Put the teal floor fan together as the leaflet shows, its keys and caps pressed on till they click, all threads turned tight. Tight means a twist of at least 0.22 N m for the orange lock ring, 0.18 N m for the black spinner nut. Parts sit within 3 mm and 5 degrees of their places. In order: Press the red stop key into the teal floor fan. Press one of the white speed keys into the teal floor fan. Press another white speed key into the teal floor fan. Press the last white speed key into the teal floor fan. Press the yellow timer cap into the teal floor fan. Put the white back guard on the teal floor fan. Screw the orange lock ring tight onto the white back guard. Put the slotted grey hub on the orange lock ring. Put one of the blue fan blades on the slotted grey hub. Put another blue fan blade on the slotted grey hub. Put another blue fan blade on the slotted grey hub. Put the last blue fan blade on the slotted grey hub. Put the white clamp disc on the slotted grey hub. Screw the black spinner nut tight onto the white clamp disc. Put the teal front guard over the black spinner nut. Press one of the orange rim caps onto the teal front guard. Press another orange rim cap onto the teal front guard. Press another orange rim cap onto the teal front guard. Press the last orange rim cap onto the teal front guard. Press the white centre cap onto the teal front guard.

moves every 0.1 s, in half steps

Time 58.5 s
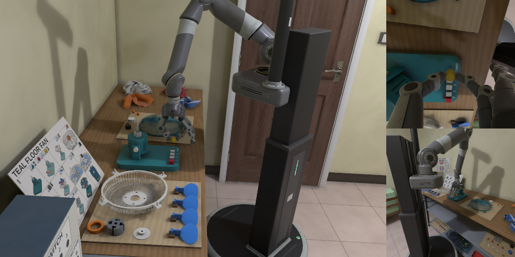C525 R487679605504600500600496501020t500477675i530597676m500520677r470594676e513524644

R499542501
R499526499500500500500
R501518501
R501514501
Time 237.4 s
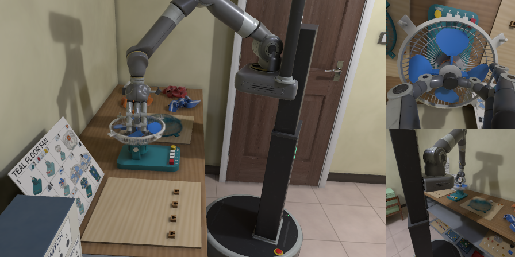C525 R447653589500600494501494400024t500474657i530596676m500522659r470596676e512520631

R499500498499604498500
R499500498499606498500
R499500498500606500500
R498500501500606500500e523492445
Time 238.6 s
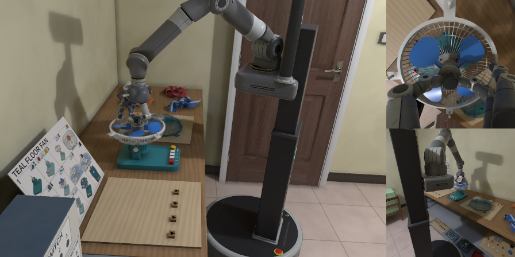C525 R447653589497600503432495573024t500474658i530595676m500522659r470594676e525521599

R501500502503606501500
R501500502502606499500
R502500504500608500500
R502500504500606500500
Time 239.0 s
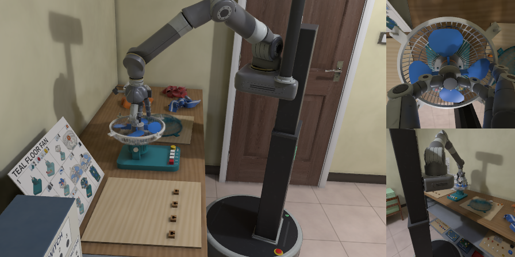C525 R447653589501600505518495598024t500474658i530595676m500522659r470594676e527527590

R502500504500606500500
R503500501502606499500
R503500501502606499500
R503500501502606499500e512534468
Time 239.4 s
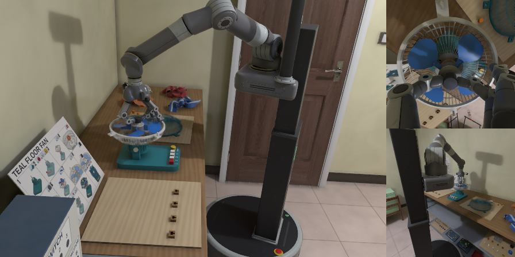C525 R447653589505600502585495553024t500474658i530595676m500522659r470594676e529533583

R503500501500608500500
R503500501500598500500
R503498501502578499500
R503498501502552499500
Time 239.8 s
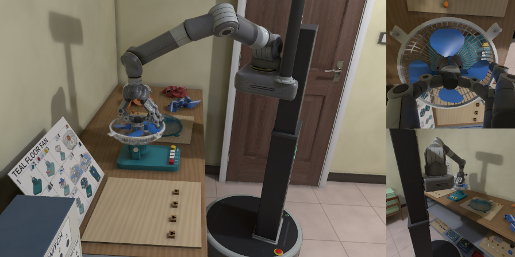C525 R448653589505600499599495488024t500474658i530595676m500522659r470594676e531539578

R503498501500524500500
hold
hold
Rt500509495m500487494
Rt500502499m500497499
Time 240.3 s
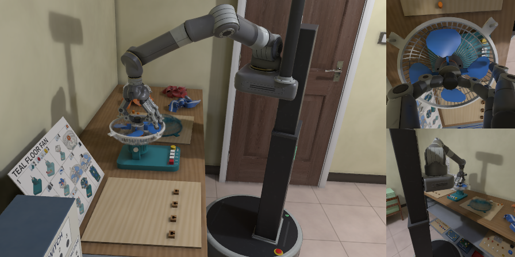C525 R448653589505600499598495483024t500474658i530595676m500522659r470594676e532540577

Rt500499500m500501500
Rt500498500m500502500
Rt500497500m500503500
R500500500t500494501i500505497m500506500r500506497
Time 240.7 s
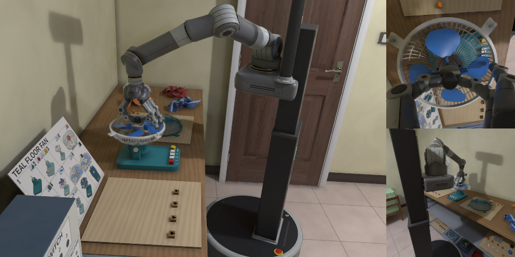C525 R448653589505600499598494482031t500471658i530595676m500525659r470594676e532540577

Rt500493501i500516492m500507500r500518491
Rt500496500i500517491r500520489
Ri500519488r500518488
Rt500500499i500514489r500512490
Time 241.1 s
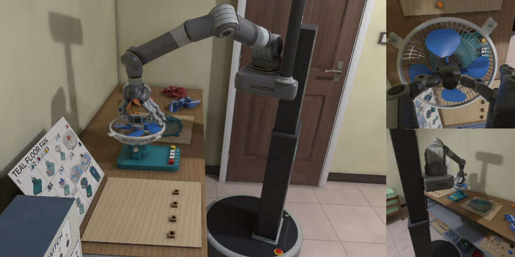C525 R448653589505600499598494482041t500466658i530616664m500531659r470616664e532540577

Ri500511491m500500501r500510492
hold
hold
Ri500502499r500501499
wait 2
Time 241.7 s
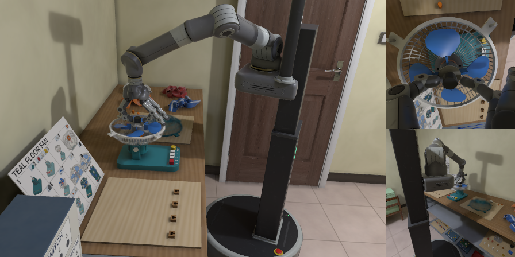C525 R448653589505600499598494482041t500466657i530625657m500531660r470624657e532540577

R501482502t500497501m500504500
R503464505
R507452523500492500500t500497500
R510452550499480498500
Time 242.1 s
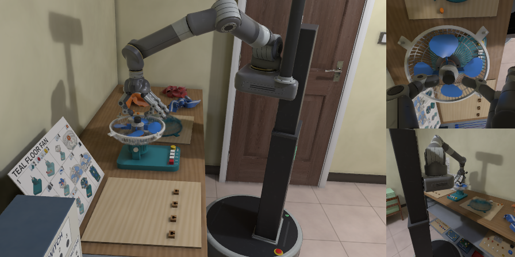C525 R449645593505600499599495487048t500464658i530625657m500534660r470625657e533535578

R515472584499466498500
R521498605502456499500
R521520611502454499500
R522532609500452500500
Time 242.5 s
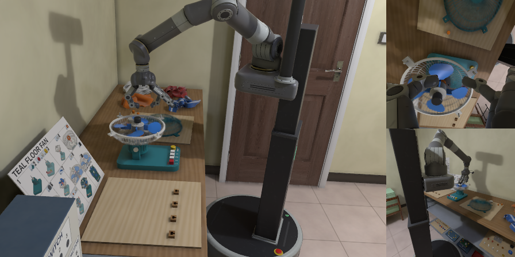C525 R452645612506600501599494516048t500463658i530625657m500535660r470625657e530526588

R522542609500452500500
R521550607502452499500
R522552603502454499500
R521554601502454499500
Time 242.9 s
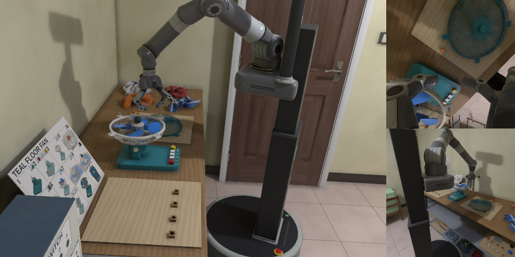C525 R458657639505600503583494555048t500463658i530625657m500535660r470625657e522524600

R522554603500454500500
R522554604500454500500
R520554603501454502500
R520552599501454502500
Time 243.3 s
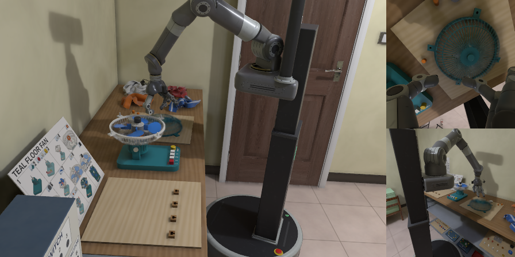C525 R462670662504600505558494581049t500463658i530625657m500535660r470625657e512526617

R519544588501460502500
R517538574501466502500
R512528554502476499500
R508518536502484499500
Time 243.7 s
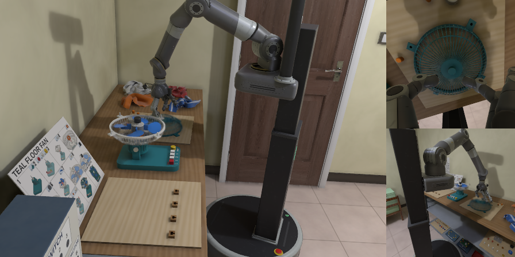C525 R465677677503600506537493593049t500463658i530625657m500535660r470625657e507528632

R504508518
hold
hold
hold
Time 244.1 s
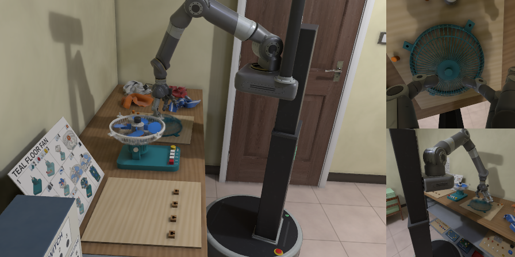C525 R466678678503600506535493593049t500463658i530625657m500535660r470625657e506529634

R497518499t500504500m500496500
R497538499t500505500m500495500
R497540499
R500532500t500504500m500495500
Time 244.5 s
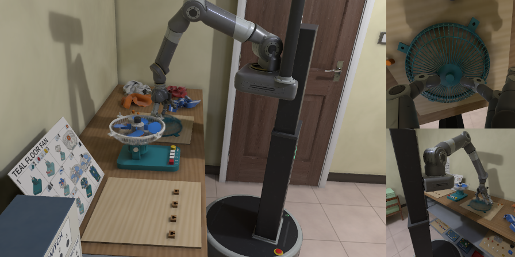C525 R465685678503600506535493593040t500467658i530625657m500530660r470625657e504533635

R502522499t500506500m500495500
R500514500m500495500
Rm500495500
Rt500502501m500495500
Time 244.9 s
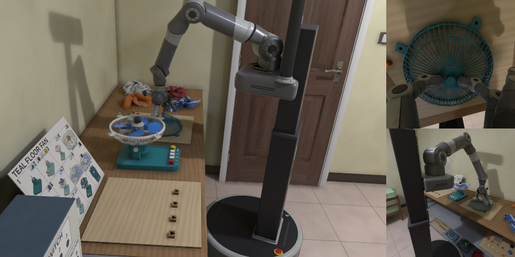C525 R465687678502600506535493593029t500472657i530625657m500524660r470625657e503536636

R504506503500500500500t500502501m500495500
Rt500502501m500495500
Rt500503501m500495500
Rt500503501m500500499
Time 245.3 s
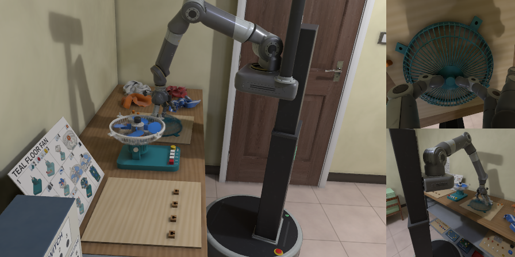C525 R465687678502600506535494593023t500474657i530625657m500520661r470625657e503535637

Rt500504501
Rt500504501
hold
R501504502t500503501
Rt500499500m500497499
Rt500504498i500496503m500488495r500494505
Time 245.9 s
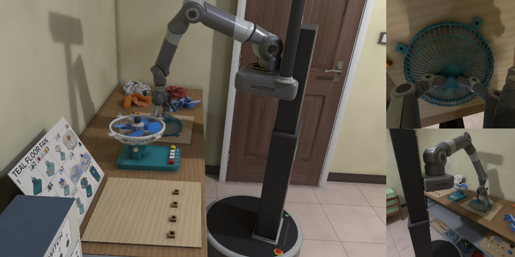C525 R465687678502600506535494593019t500479657i530625657m500521660r470625657e503535637

R503502501t500508495i500493506m500481490r500493506e499504489
R503490501t500510495i500493506m500481489r500492506
R502474499t500512495i500492506m500481490r500492506
R498450496500496500500t500509497i500492506m500486494r500492506
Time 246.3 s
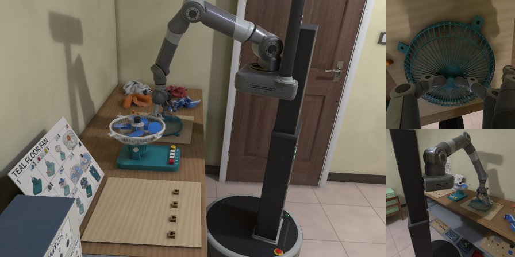C525 R465685678502600506535494593015t500479657i530617664m500518659r470616664e504534635

R498428490500490500500t500505498i500492506m500492497r500492505
R497408475500478500500t500506497i500492505m500490495r500492505
R492394460500464500500t500507496i500492505m500488494r500492505
R490390450501456497500t500509496i500493504m500486493r500492505
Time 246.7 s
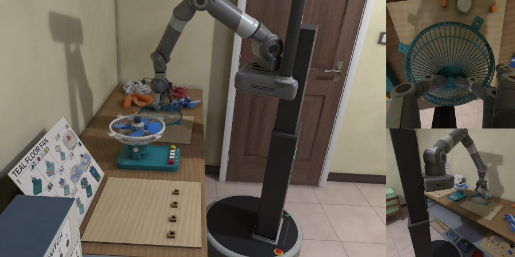C525 R464665673500600506519494598016t500479657i530606671m500518660r470606670e513519631

R490392445501452497500t500510495i500493504m500484492r500492505
R491392443499450498500t500511494m500482490r500493504
R489396439499450498500t500512494i500496502m500481490
R486404427499446498500t500513493i500497501m500480489
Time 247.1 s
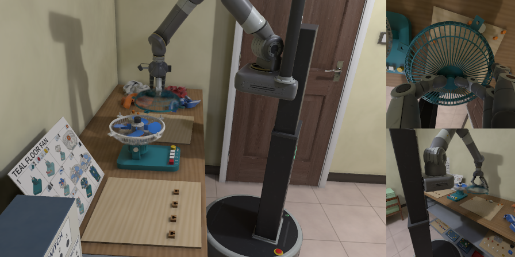C525 R462644662498600506486494599015t500480657i530600674m500518659r470599675e527503626

R483420413501444497500
R479444399501444497500i500497501
R477468389499446498500i500496502
R476488383499448498500
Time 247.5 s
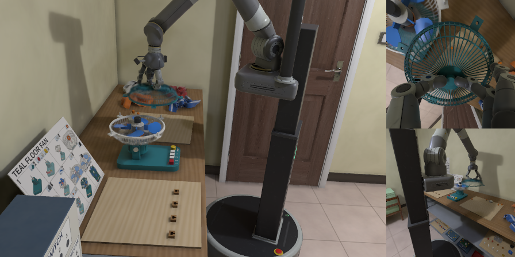C525 R458629638496600505442494581015t500480657i530597675m500518660r470598675e536497622

R477502380499450498500
R477510380500450500500
R477512385500452500500
R481514398500458500500
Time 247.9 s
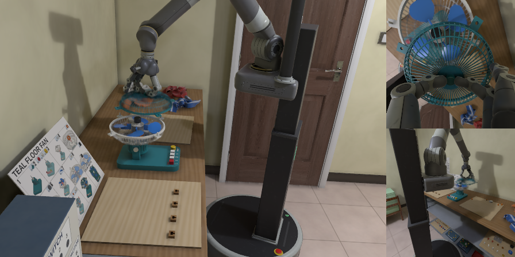C525 R452630612495600504416494553015t500480657i530597676m500518660r470597676e534501615

R484514415498466501500e488524470
R489510439498474501500
R494506459498482501500
R496502482498492501500
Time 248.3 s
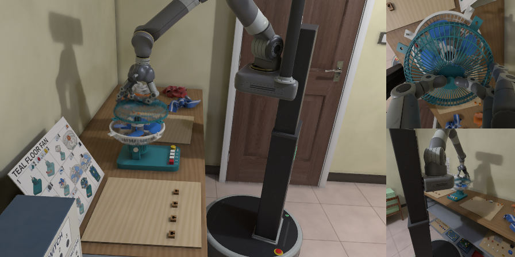C525 R450633597495600503406494534015t500480657i530597676m500518660r470597676e532505610

hold
hold
hold
R497504488
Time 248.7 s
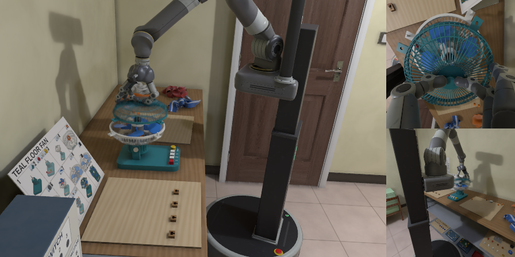C525 R450633596495600503406494534015t500480657i530597676m500518660r470597676e532506610

R493510477498498501500
R493512475
R492510479
R494510483
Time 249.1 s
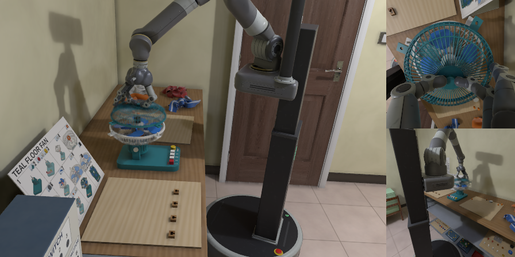C525 R448635591494600502406494533015t500480657i530597676m500518660r470597676e530508608

R495512485500498500500
R497512488
R498512492
R498512496498500501500
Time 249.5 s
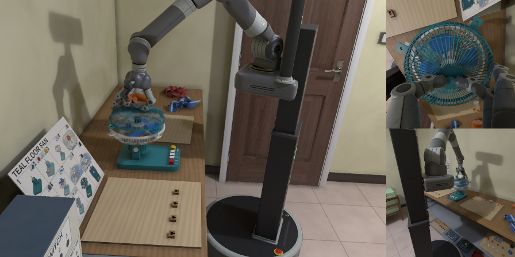C525 R447638589495600502405494532015t500480657i530597676m500518660r470597676e528511606

R500512500
R501510502
R500510500
R500510500
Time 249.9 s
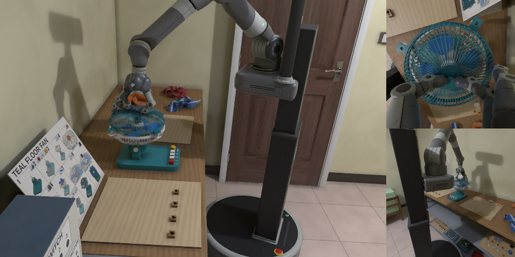C525 R447641588494600501405494532015t500480657i530596676m500518660r470597676e527512606

R500512500
R500512500
R500510500
R500506500
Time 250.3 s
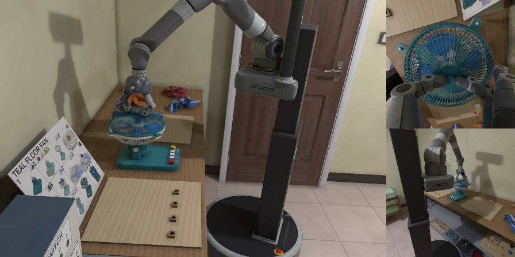C525 R447644588494600501405494532015t500480657i530596676m500518660r470597676e526513606

R500504500
hold
hold
hold
Rt500507497i500499500m500490496
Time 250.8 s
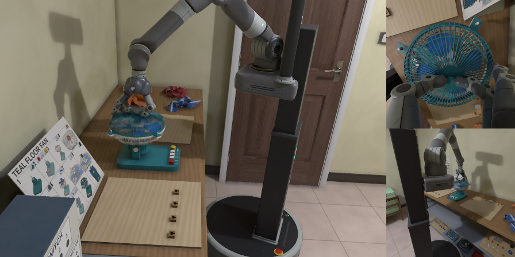C525 R447644588494600501405494532015t500480657i530596676m500518660r470597676e526514606

Rt500500499i500501500m500499500
R500496500t500498500i500501500m500501500
Rt500497500i500501500m500502499
R503498501t500496500i500499500m500503499
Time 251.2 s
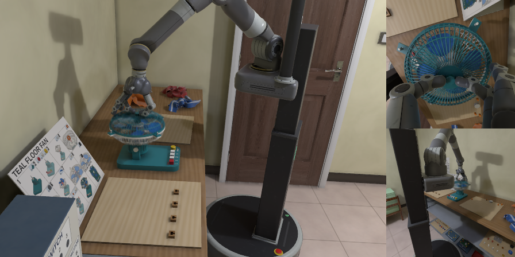C525 R447644588494600501405494532019t500477657i530597676m500520660r470597676e526514606

R503496501t500492500i500507496m500508500r500508496
R501482502t500489501i500516491m500511500r500516491
R500466509500502500500i500522486r500520487
R499458536500506500500r500516488
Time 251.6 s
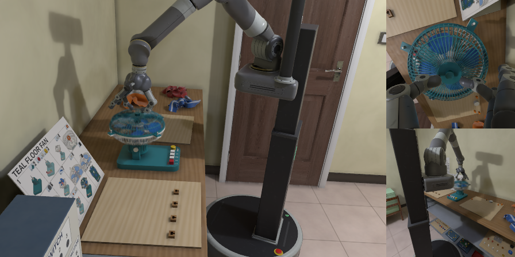C525 R447639590494600501406494533039t500468658i530614666m500530660r470614666e528511607

R498460567500510500500i500511491r500512490
R498476600502516499500t500499500i500507494r500508493
R498492618502520499500i500505496
R497514621499522498500i500503497
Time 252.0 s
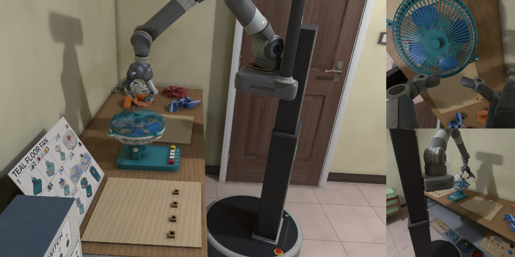C525 R446635612494600502411494545042t500466658i530624658m500531660r470623658e529506615

R498534618500522500500r500501499
R499560606500522500500i500501499
R499584587500524500500
R499602569503522501500r500501500
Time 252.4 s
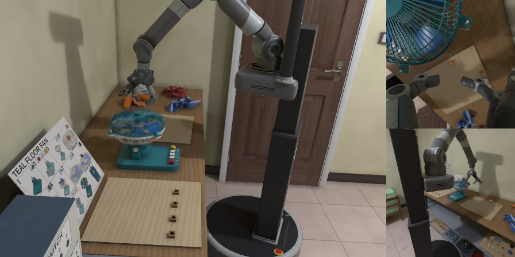C525 R446650634495600503420494560042t500466658i530625656m500531660r470624657e521510623

R498612552501520502500
R500618538501520502500
R500618529501522502500
R500606513501518502500
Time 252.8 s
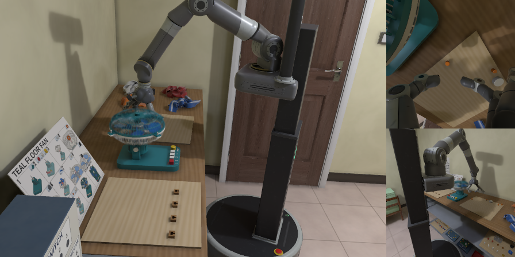C525 R446676643497600505431494572042t500466658i530625657m500531660r470625657e509526626

R500590500501514502500e470566488
R500564491499512503500
R501542488499508503500
R501520493
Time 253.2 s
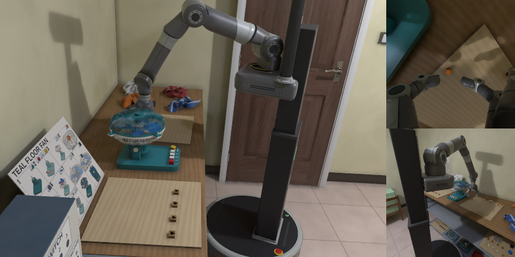C525 R446689641497600505437494577042t500466658i530625657m500531660r470625657e504538624

R500506496501500502500
R499500498
hold
R501502502t500505500m500496500
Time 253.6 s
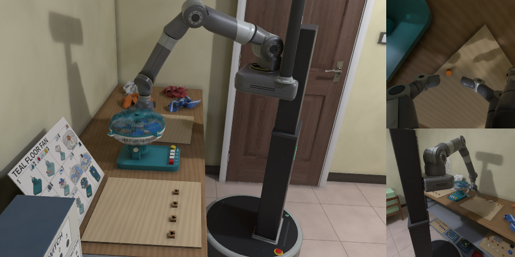C525 R446689641496600505437493577042t500466658i530625657m500531660r470625657e504539624

R501518502t500513500m500488500
R502536499m500488500
R502538499t500510500m500488500
R500532500t500507500m500495500
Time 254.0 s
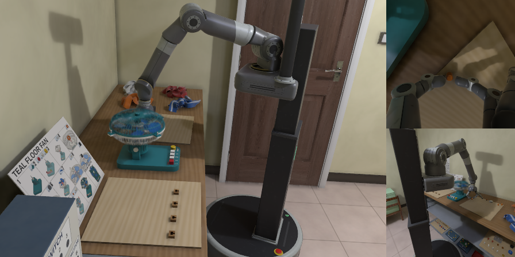C525 R446696641496600505437494577016t500478658i530625657m500518660r470625657e502544624

R500522500t500507500m500495500
R500514500t500496499m500498499
Rt500497498i500496503m500495498r500497503
Rt500499498i500493506m500492497r500493506
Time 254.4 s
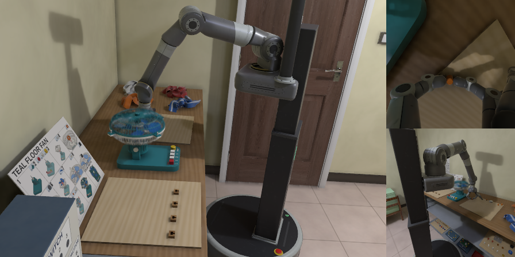C525 R446699641496600505437493577013t500478657i530622659m500515659r470624658e501546624

Rt500502498i500493506m500494498r500493506
Rt500504499i500492506m500494499r500492506
Ri500492506r500492506
R500502500t500505499i500492506r500492506
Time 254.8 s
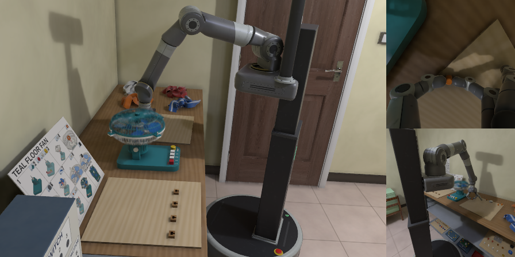C525 R446699641496600505437493577011t500479657i530613666m500513659r470614666e501546624

Ri500492505m500494498r500492505
Ri500492505r500492505
Ri500492505r500493504
Ri500492505r500492504
